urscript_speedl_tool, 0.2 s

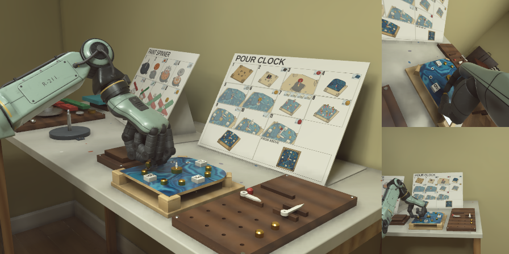R -93 301 850, -2 100 1, 91 2 -42, 1, tips 22 41 129, 24 68 131, 8 54 76, -13 52 68. Camera 1164, 0 24 97, 100 0 0

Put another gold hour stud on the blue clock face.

speedl(in_tool([-0.004, 0.003, 0.000, 0.00, 0.00, 0.00]), a=5)
rq_move(254)
set_thumb([0.000, 0.000, 0.000])
set_index([0.000, 0.000, 0.000])
set_middle([0.000, 0.000, 0.000])
set_ring([0.000, 0.000, 0.000])
